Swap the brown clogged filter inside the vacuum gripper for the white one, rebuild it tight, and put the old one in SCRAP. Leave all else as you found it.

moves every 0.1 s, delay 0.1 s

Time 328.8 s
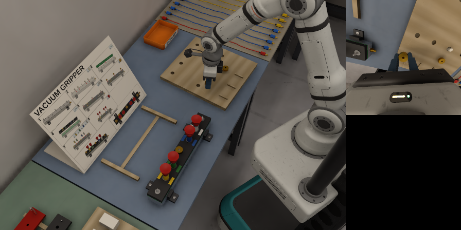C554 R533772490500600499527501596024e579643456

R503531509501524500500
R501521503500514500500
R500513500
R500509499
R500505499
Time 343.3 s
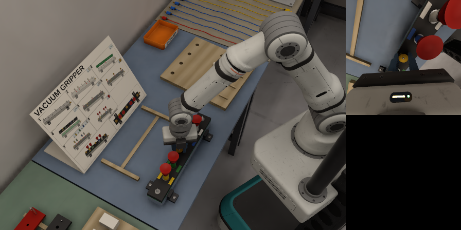C554 R502774413500600500595500531025e563645418

R501500499500442500500
R502500499500442500500
R502500500500442500500
R502500500500442500500
R502500500501441500500
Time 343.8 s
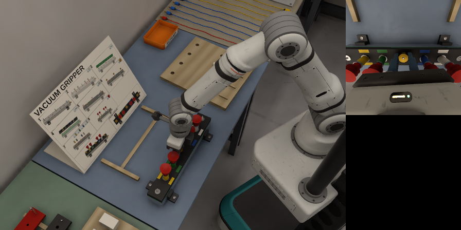C554 R502774413500600500521501598025e563645418

R502500500501441500500
R502500500501442499500
R502500500501442499500
R502500500501442499500
R502500500500442500500
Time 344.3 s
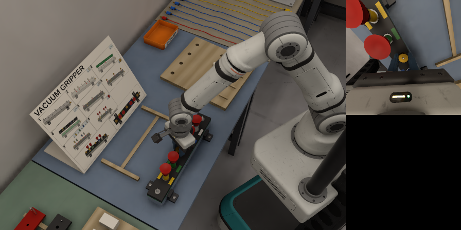C554 R502774413500600500425500566025e563645418

R501500500500442500500
R501500500500442500500
R501500500501442500500
R501500500501442500500
R501500500500442500500
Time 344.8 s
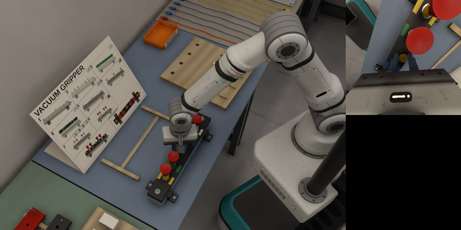C554 R502774413500600500405500468025e563645418

R501500500500442500500
R501500500500442500500
R501500500500442500500
R501500500500455500500
R501500500500478500500
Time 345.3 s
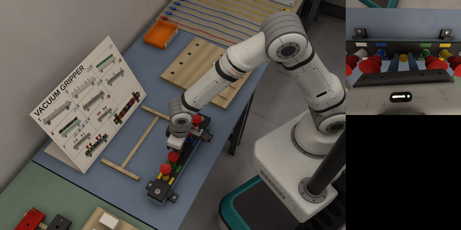C554 R502774413500600500479499402025e563645418

R501500500500494500500
hold
hold
R501500500500501500510
R501500500500501500508
